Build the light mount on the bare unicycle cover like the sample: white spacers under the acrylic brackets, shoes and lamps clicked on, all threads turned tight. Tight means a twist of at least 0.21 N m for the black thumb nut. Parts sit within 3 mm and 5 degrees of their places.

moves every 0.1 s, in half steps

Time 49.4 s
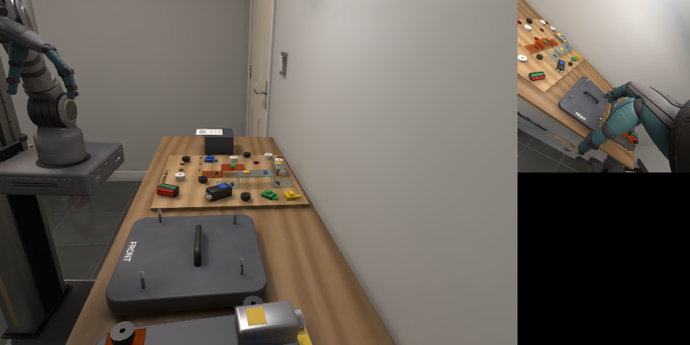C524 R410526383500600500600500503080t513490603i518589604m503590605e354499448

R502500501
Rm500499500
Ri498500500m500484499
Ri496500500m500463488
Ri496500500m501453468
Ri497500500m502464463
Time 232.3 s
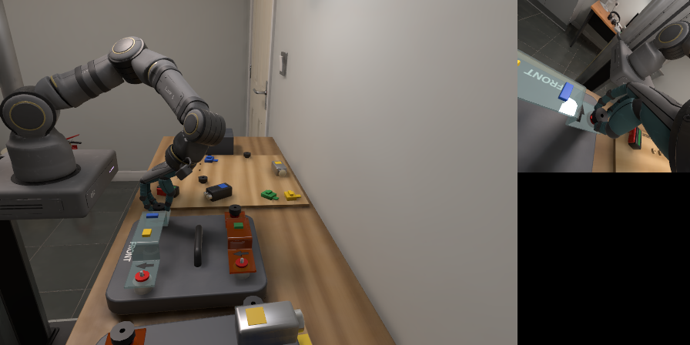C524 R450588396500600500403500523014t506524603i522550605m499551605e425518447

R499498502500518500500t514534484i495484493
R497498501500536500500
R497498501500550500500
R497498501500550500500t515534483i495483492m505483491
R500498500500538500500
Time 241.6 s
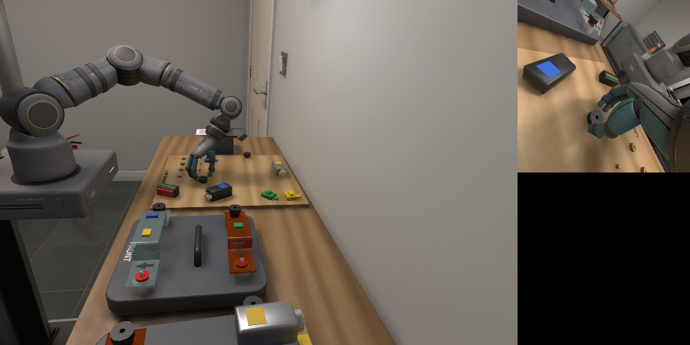C524 R463598460500600500421500439032t513517605i520562605m505562605e409524477

R501516498t500505500i500494500m500495500
Rt500505500i500495500m500495500
R501504498t500505500i500494500m500495500
Rt500505500i500494500m500495500
Rt500500499i500494500m500500499
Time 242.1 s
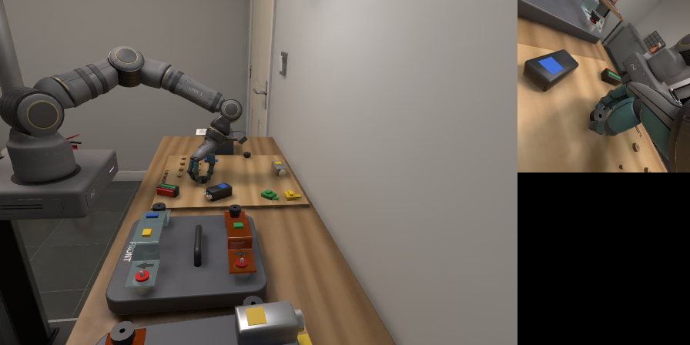C524 R463600460500600500421500439021t513521605i520554606m505556606e409525477

Rt500505498i499498499m500498499
Rt501511497i499497498m500496498
Rt501513497i499497498
R499492497t501510498
R498484495
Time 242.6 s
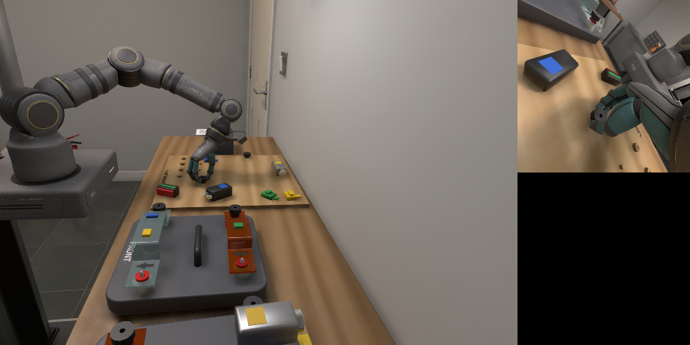C524 R463599460500600500421500439020t513522604i520555605m505556605e409525477

R499468481500492500500
R498456458500482500500
R498450418500464500500
R495450382500450500500
R491452355500438500500t501510498
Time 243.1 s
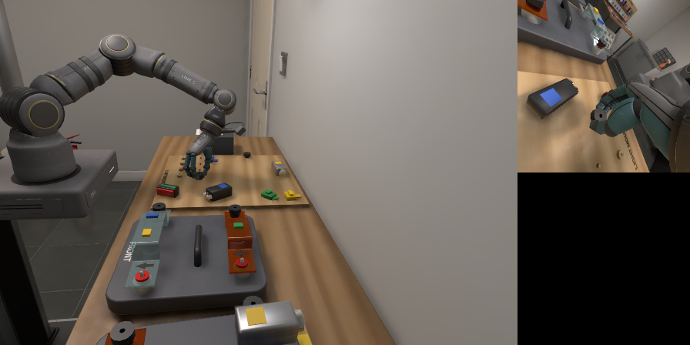C524 R463591446500600501435501424020t513522604i520555605m505556605e405517475

R491454344500432500500t501511498i499495499m500495499
R490458341497428501500t501512497i499494499m500494498
R491460339497428501500
R491462339497428501500i499494498
R491460339500428500500
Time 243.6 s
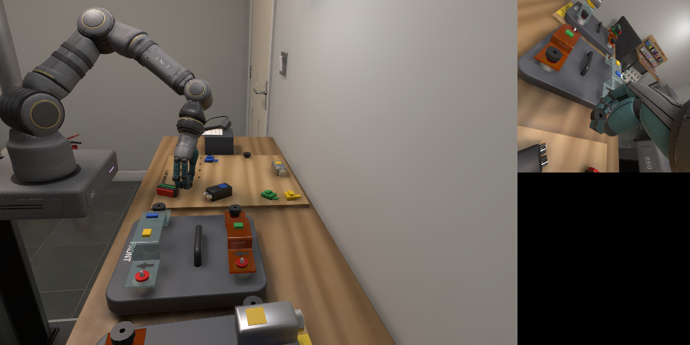C524 R461582414500600501480501402020t513523604i520554605m506556605e399502468

R491458339500428500500
R491456339498428499500
R491464339498428499500
R491472339498430499500
R493484349499434497500
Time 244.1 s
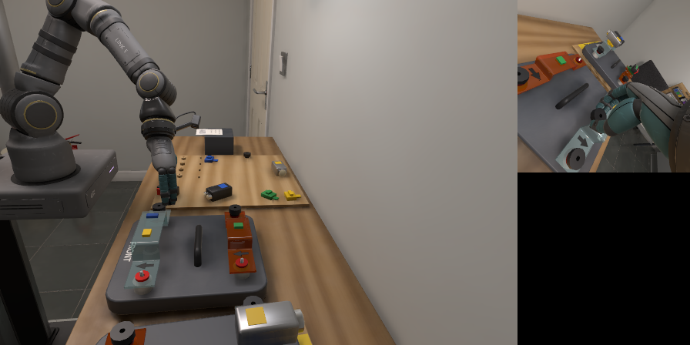C524 R459575385499600501526501403020t513523604i520554605m506556605e395489448

R493490361499440497500e492474383
R495496374499444497500e496486392
R496500383498450499500e501496400
R495504390498452499500e500502402
R496514401498458499500
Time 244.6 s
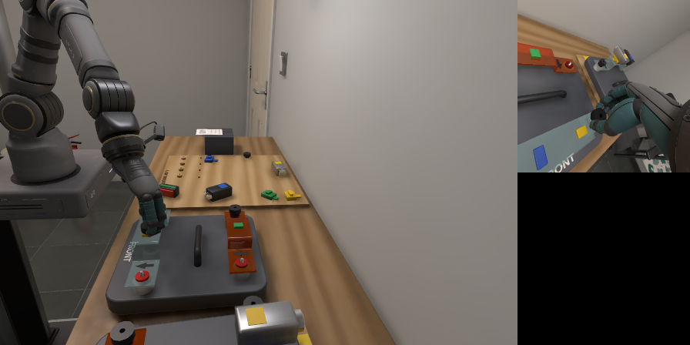C524 R458575357499600501563501423020t513523604i520554605m506556605e394486426

R495532415499464497500
R496540438499472497500
R497530464
hold
hold
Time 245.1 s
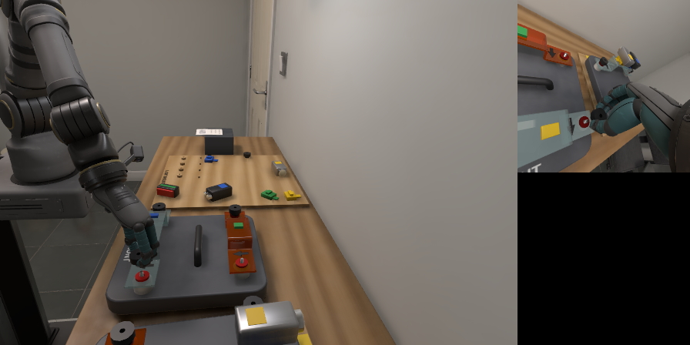C524 R457580347500600500574500433020t513523604i520554605m506556605e394489411

R500500500
hold
R500502500
R499512502
R499524502
R499530502
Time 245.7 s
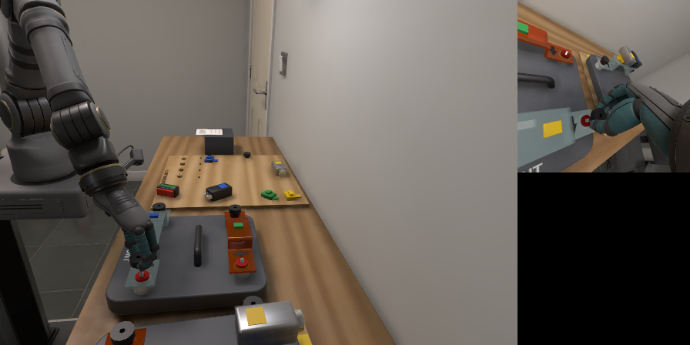C524 R457583347500600500574500433020t513523604i520554605m506556605e394489411

R501530503
R501524503
R500520500
R500512500
hold
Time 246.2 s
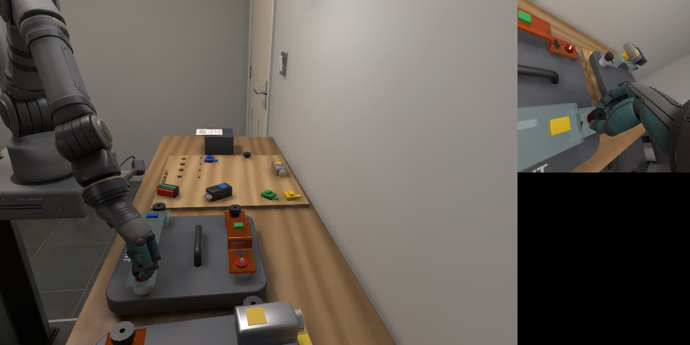C524 R457587347500600500574500433020t514523605i520554605m506556605e395491408

hold
hold
R500504500502524501500
R500506500502550501500t499512497
R500504500501572503500e588524597
R500506500499586502500
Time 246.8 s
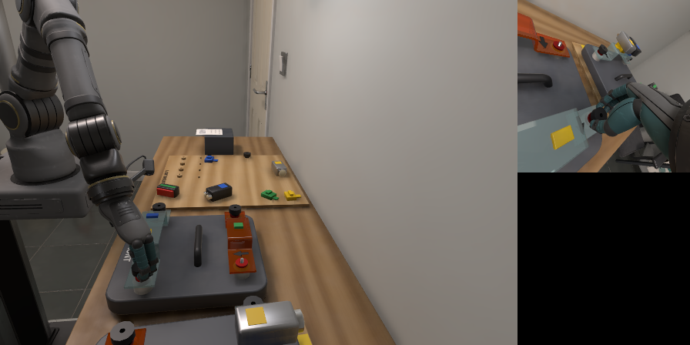C524 R457587347500600502559501419020t513523604i520554605m506556605e403492416

R497506496499606502500
R499502497497624501500
R499500497496638503500
R501498498496644503500
R501500498496648503500
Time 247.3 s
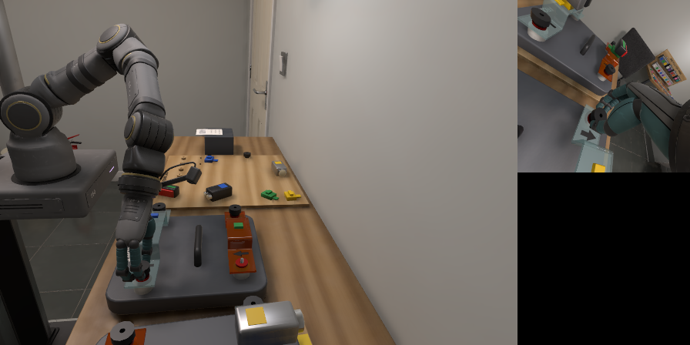C524 R457587347501600502479502402020t513522605i520554605m506556605e426514438

R499502497497648501500
R498502499499648502500t502512496i500496499m499494498
R497502501499634502500
R497500501500592504500
R497500501501548503500
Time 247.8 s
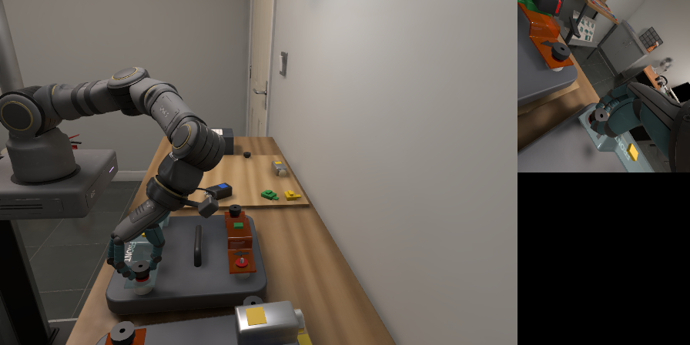C524 R457587347501600500408501462020t512523604i521554605m505556605e433533422

hold
hold
hold
R489500471t501508499i499497500m500496499
R485500448t500502500i500499500m500499500
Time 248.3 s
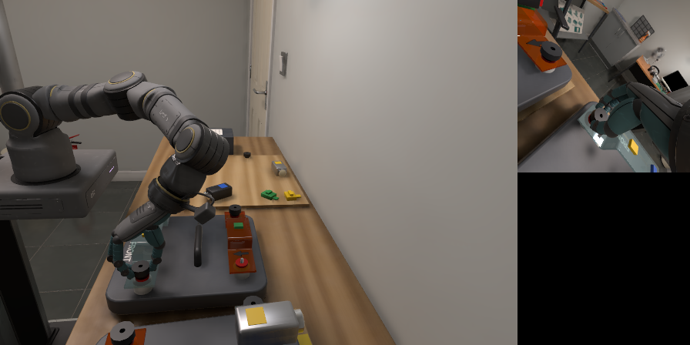C524 R457587346500600501405501468020t512522604i520553605m505555605e433533418

R514500455t501500500i500501500m500501500
R546502487t501501499i501504500m500503500
R539500529t500496499i500507500m500506500
R503500552t500496500i500507500m500505500
R482498570m500504500
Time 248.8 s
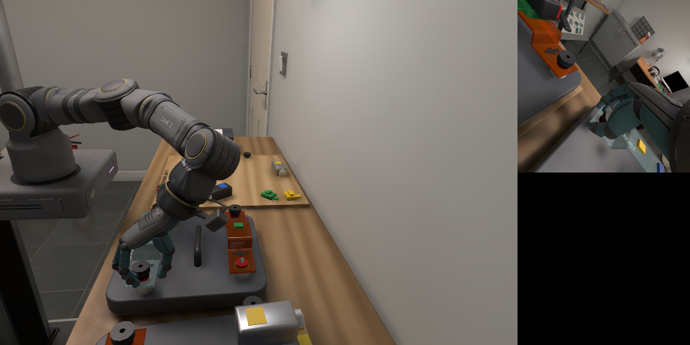C524 R461588344500600500405500468029t512519604i521558605m506562605e432536413

R483500580t500498501m499500500
R465500551m499497499e504478578
R443500512i498495500m500498500
R458500472i498494500
R496498450i499499500
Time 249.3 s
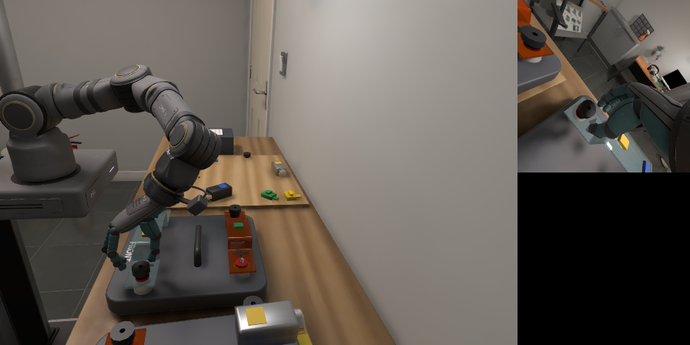C524 R453588352501600500405501468032t512517605i520561605m505562605e433531427

R516500434
R518500427
R535500451t506503500
R555500487
R541500530498500499500
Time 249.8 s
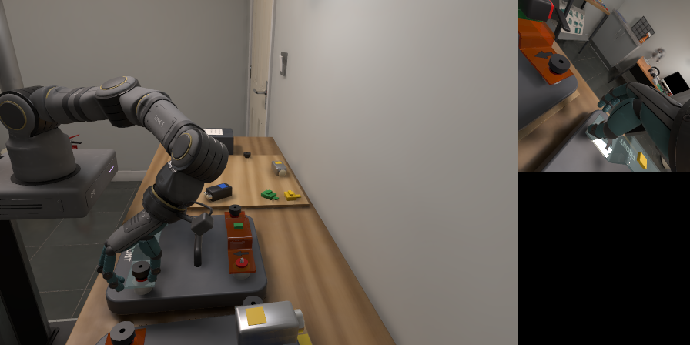C524 R459588341500600501405500469032t513516605i520561605m505561605e431536411

R503500552t500501500
R483498568
R483500575t499500500
R465500551e504476575
R442500513e499480550
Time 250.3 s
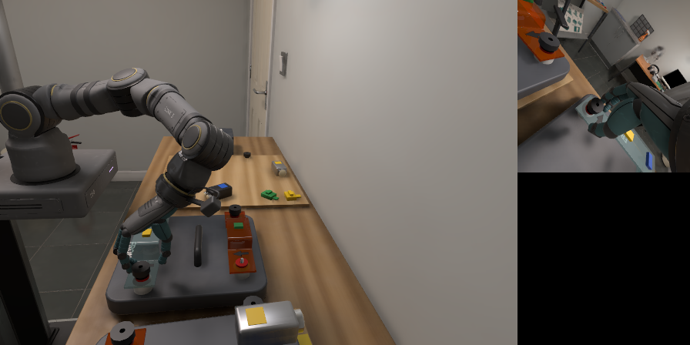C524 R458588352501600500405501468034t513517605i520565605m505562605e433532424

R457500474i499495500e500498500
R497498448i500499500
R517500432
R518500427
R535500451t506502500
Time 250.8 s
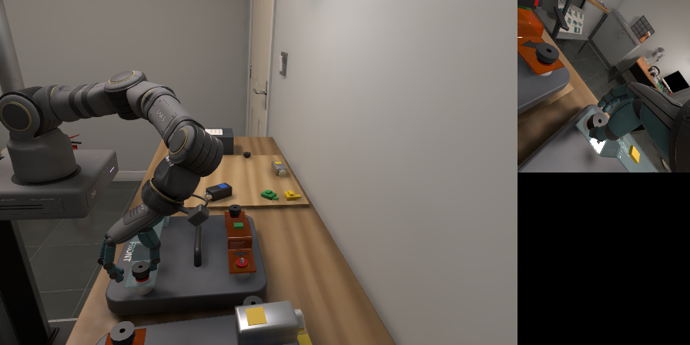C524 R455588344500600500405500468036t509512605i520561605m505561605e432534417

R557500488t506506500
R541500530t502503500
R503500552t500501500
R482500570t499500500
R482500577
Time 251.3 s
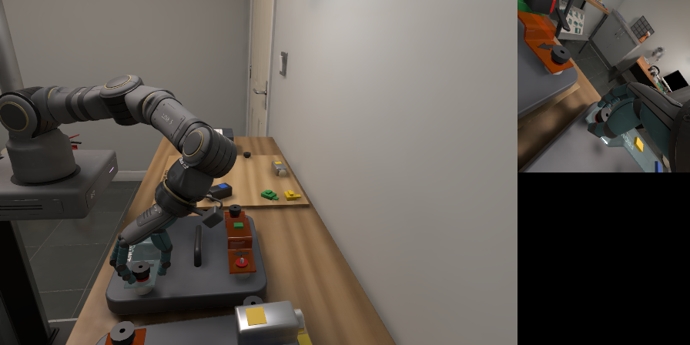C524 R459588347500600500405500469033t513517605i520561605m506565606e433534417

R465500551
R443500512e500480548
R458500472i499495500
R497500448i500499500
R517500432
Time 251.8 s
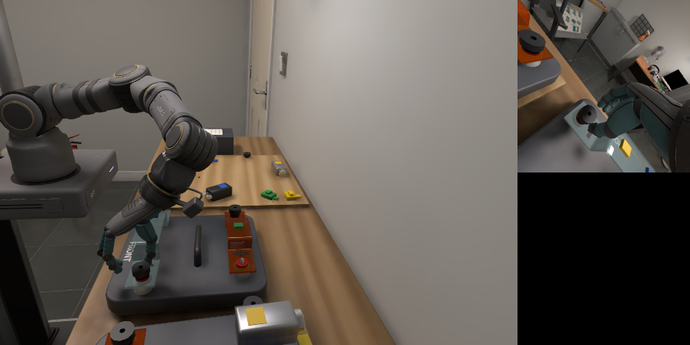C524 R453588349500600500405500469031t511517605i520561605m505561605e433531424

R516500426
R533500450
R557500488t505506500
R542500531t502503500
R503500552t500501500
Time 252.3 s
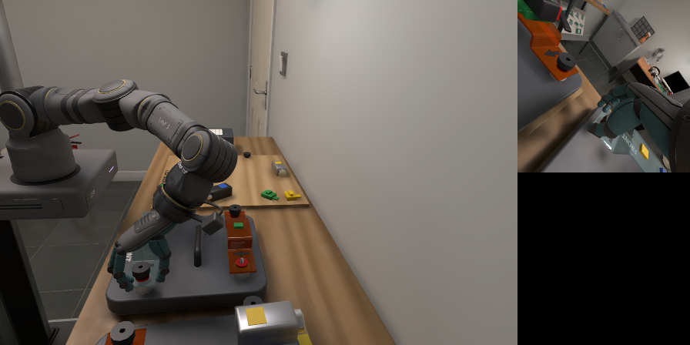C524 R461588342500600500405500469031t513517605i520561605m505561605e431537410

R482498570
R482500577
R465500551e504476575
R443500512e500484548
R458500472i499495500e499498502
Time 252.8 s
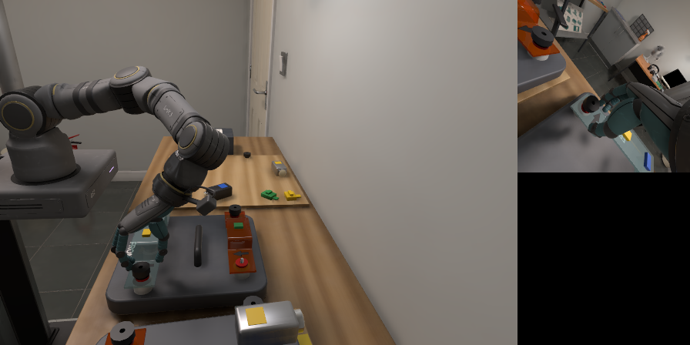C524 R457588353501600500405500468032t513517605i520563606m505562605e433531427

R497498448i500499500
R516500434
R516500426
R535500451t505502500
R555500487t506506500
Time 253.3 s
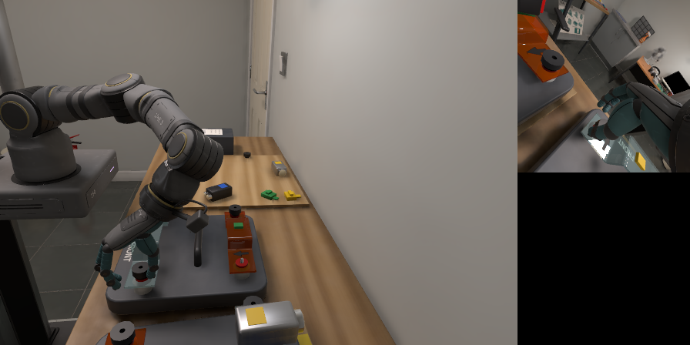C524 R456588341500600500405500469034t511515605i520561605m505561605e432535414

R537502528t502503500
R491502545
R467500539t499500500
Rm500499500
hold
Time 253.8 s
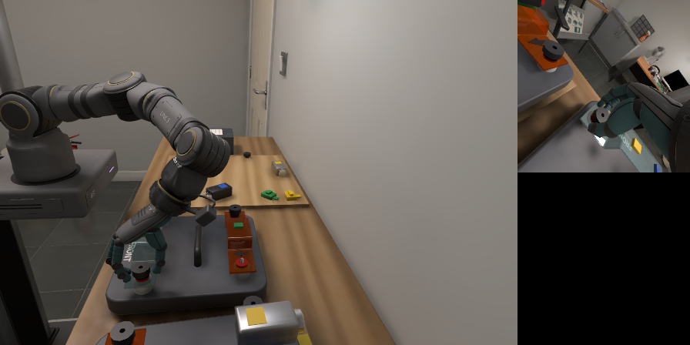C524 R457588347501600500405500469032t513517605i520561605m505562605e433533419

hold
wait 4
R499500502
hold
hold
R499500502
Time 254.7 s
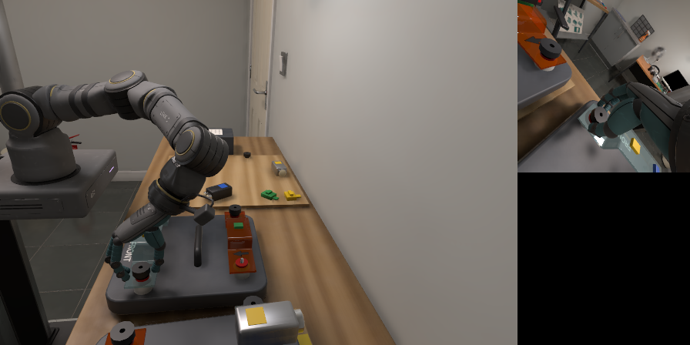C524 R457588347500600500405500469032t513517605i520561605m506562605e433533420

hold
hold
hold
R490496469
R487494445
R517494452
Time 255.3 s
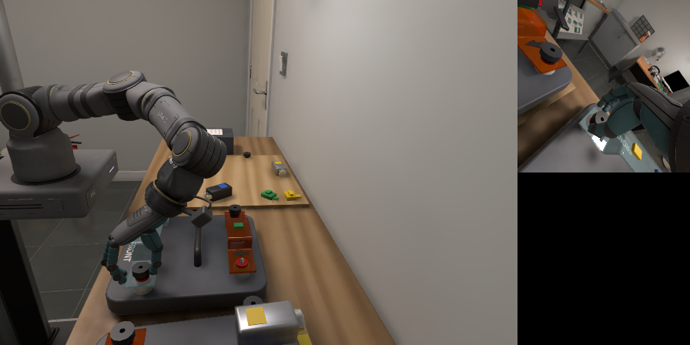C524 R456588344500600500405500469033t512516605i520561605m506562605e432534417

R550498489
R535500527
R492502543
R467502539
R473500524
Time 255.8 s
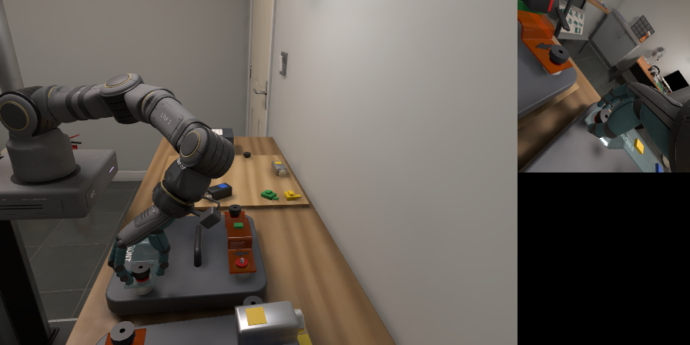C524 R458588346501600500405500469033t513517605i520561605m506563606e432534417

hold
hold
hold
hold
R499500502500494500500i500501500e502504513
R498500503500482500500
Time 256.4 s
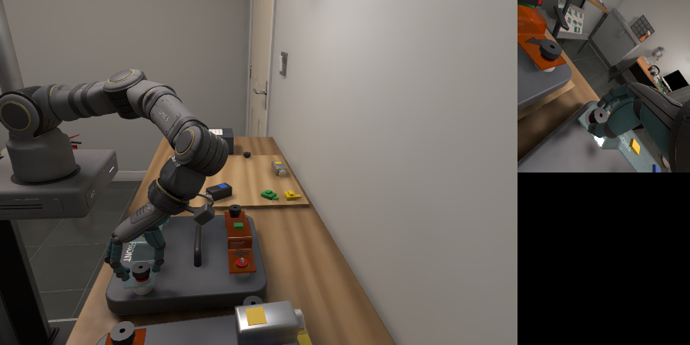C524 R457588347500600500405500468032t513517605i520562605m506562606e433533420

R499498502500442500500
R499498502500402500500
R500498500500370500500
R499500502500356500500
R499500502499352502500
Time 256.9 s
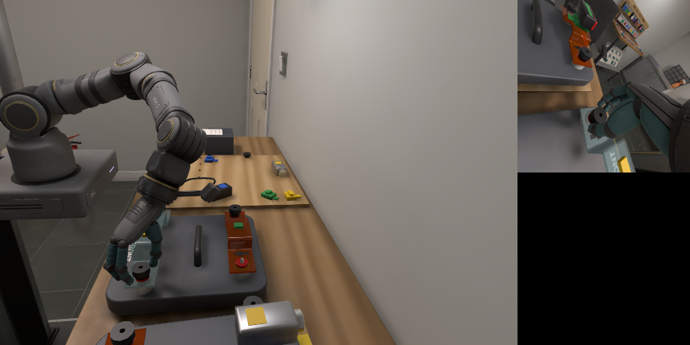C524 R457588347501600501444501417033t513517605i520562605m506562606e430523436

R497500501499352502500
R496502503500360500500
R499504502498368499500
R502498501499382497500
R505492498497398496500e381428372
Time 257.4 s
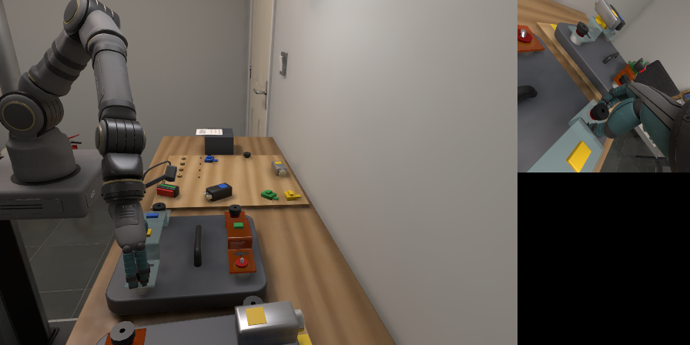C524 R456590348499600502538502407032t513517605i520562605m506561605e411496424

R505490498497412496500m500501500e392456385
R504490497497420498500
R502494497498416499500e413494401
R502494497501404498500
R502494497501392498500
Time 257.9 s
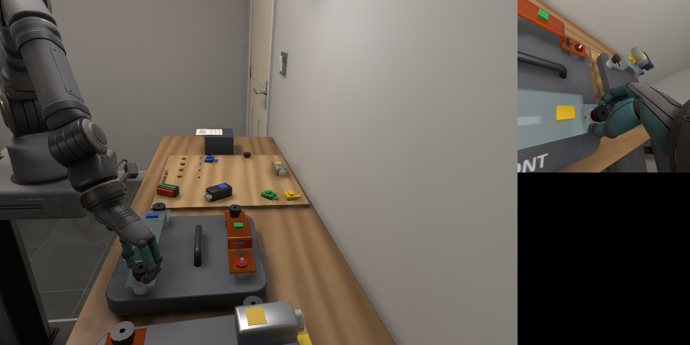C524 R456589348498600499585501448033t513517605i520562605m506562605e392491403

R504496497502376497500
R504496497504364497500
R502500497504354497500
R499500497503352499500
R497502498503352499500
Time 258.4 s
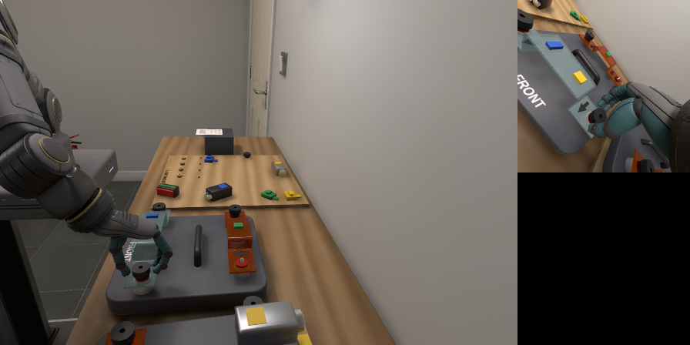C524 R457588347500600499592500540033t513517605i520562605m506562605e388503385

R497502501502354501500
R498502499502354501500
R497502501499364502500
R497502501501404503500
hold
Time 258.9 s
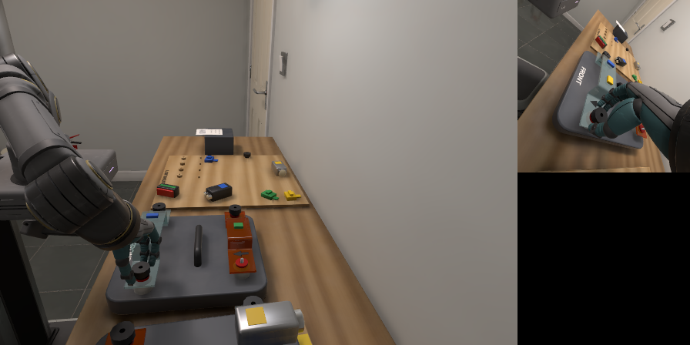C524 R457588347500600500517500598033t513517605i520562605m506562605e402526377

hold
hold
hold
R503498504498504499500t500504500i500496500m500497500
R505500503498508499500t500506500i500495500m500495500
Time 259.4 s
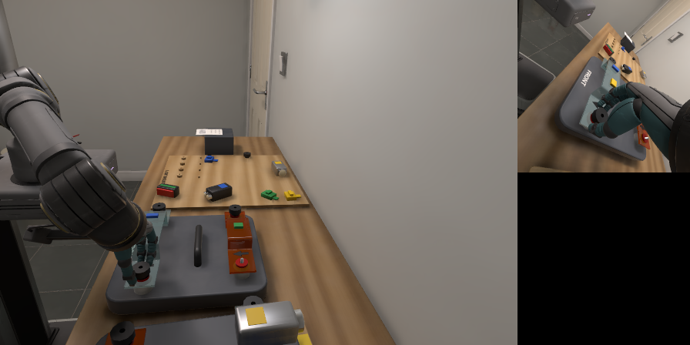C524 R456588347500600500511500599031t513517605i520562605m505560605e404529377

Rt500506500i500494500
Rt500506500i500494500m500495500
R502498501500502500500t500500499i500494500m500497500
R502498501500508500500t500502499i500498500m500499500
R502500501500550500500t501516495i499494498m500494497
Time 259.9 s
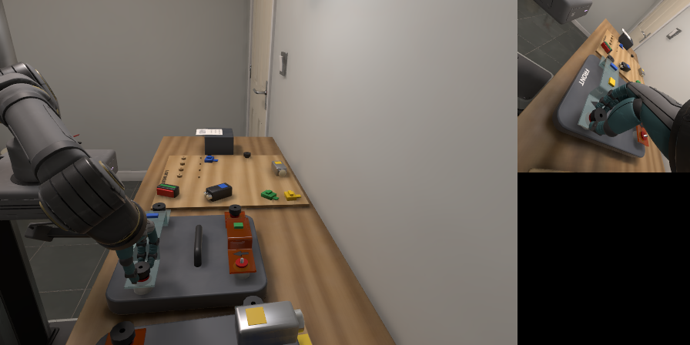C524 R457588347500600500514500599023t513520605i521555606m505556606e404527377

R502500501500596500500t503530489i498488495m499488494
R501498503500634500500t504538482i497482493m499483492
R501498503500650500500t505536483i497482493m499484493
R501498503501654498500e441382565
R501498503501656498500
